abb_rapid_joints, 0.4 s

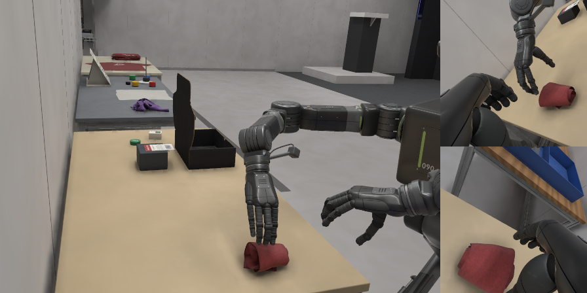R joints 93 40 -88 79 107 -59 -34, 577 -146 99, -1 -2 -100, 39 92 -2, 96, tips 15 -10 124, 21 103 125, 4 103 125, -13 104 122, -27 99 105. L joints 61 35 -39 106 74 -63 -7, 528 53 187, 20 -34 -92, -47 79 -40, 60, tips 15 -9 124, 21 -85 126, 4 -84 125, -12 -85 121, -27 -86 110. Torso joints 232. Base. Camera 1162 541 594, -51 -80 -31, -85 52 5
T_ROB_R: MoveAbsJ [93.1,40.0,-87.9,78.9,106.8,-59.2,-33.6], vmax, fine, tool0;
T_ROB_R: g_MoveTo 96.0;
T_ROB_R: Set_thumb [15.2,-9.7,123.7];
T_ROB_R: Set_index [20.8,103.2,125.0];
T_ROB_R: Set_middle [4.2,103.4,125.4];
T_ROB_R: Set_ring [-12.7,103.7,121.8];
T_ROB_R: Set_little [-27.0,99.2,105.0];
T_ROB_L: MoveAbsJ [61.1,34.6,-38.8,105.9,74.5,-63.4,-7.1], vmax, fine, tool0;
T_ROB_L: g_MoveTo 60.2;
T_ROB_L: Set_thumb [14.9,-9.1,124.4];
T_ROB_L: Set_index [21.1,-84.5,125.6];
T_ROB_L: Set_middle [4.1,-84.1,125.3];
T_ROB_L: Set_ring [-12.2,-84.5,121.4];
T_ROB_L: Set_little [-27.3,-86.4,109.6];
Set_torso [232.2];
Set_base [0.0,0.0,0.0];

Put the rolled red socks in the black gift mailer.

T_ROB_R: MoveAbsJ [91.2,42.2,-86.3,80.2,108.1,-56.8,-35.7], vmax, fine, tool0;
T_ROB_R: Set_thumb [15.3,-9.8,123.6];
T_ROB_R: Set_index [20.9,103.5,124.9];
T_ROB_R: Set_middle [4.1,104.2,124.9];
T_ROB_R: Set_ring [-12.8,103.7,121.8];
T_ROB_R: Set_little [-27.7,102.4,103.0];
T_ROB_L: g_MoveTo 60.0;
T_ROB_L: Set_thumb [15.1,-8.6,124.4];
T_ROB_L: Set_index [21.2,-84.6,125.8];
T_ROB_L: Set_little [-27.2,-86.4,109.6];
